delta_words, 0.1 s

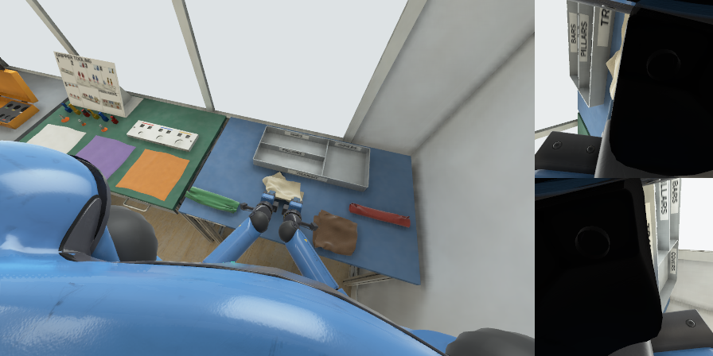R 129 822 370, 24 58 78, 17 -81 56, 3. L 21 821 403, 24 58 78, -17 81 -56, 4. Base. Camera 898, 0 86 51, 100 0 0

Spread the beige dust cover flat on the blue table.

R left 2 down 9 near 14 tipaway 0 open 3 L left 3 down 10 near 14 tipaway 0 close 4 B500500500
